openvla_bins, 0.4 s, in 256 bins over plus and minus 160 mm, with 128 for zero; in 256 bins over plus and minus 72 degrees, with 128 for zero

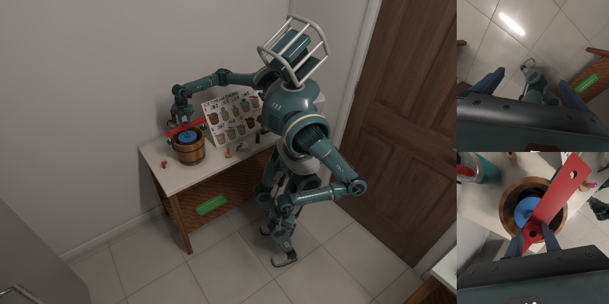R -245 -162 1564, 4 73 68, 98 9 -16, 37. L 248 370 1333, 2 72 69, -83 -37 41, 110. Base. Camera 1939, -6 -73 -68

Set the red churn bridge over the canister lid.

129 142 140 128 128 128 0 128 128 128 128 128 128 255 128 128 128
